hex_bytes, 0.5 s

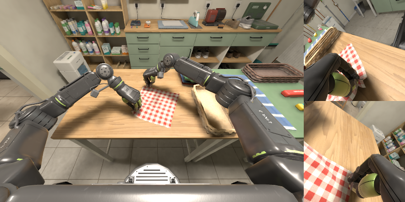R -19 438 501, -6 100 4, -93 -7 37, 0, tips 14 42 123, 22 51 126, 4 50 125, -12 51 122, -28 54 109. L -95 439 313, 7 100 -2, -92 7 38, 0, tips 13 -48 120, 19 -56 126, 4 -53 124, -13 -49 122, -28 -51 109. Base. Head 0 50. Camera 478, 0 77 64, 100 0 0

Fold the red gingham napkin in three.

83788D82F84681A757AC580C6FC8007F38F07F78009067FC7FF8ED8007FD8FC802800800800800800800FFF800800800800800800800800800800800800800800800800800800800800
